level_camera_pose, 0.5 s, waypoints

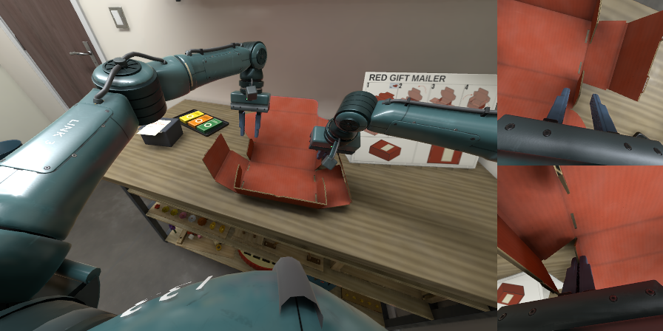R 229 325 408, 9 89 46, -97 -1 22, 2. L 3 282 475, -3 98 -17, -97 1 23, 36. Base. Head 12 42. Camera 399, 0 67 74, 100 0 0
R557581352509589546403499522002 L501571369497598483403501523036 B500500500 E500500

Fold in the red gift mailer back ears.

R556583347514573567402499522000 L500578368497598483403501523028
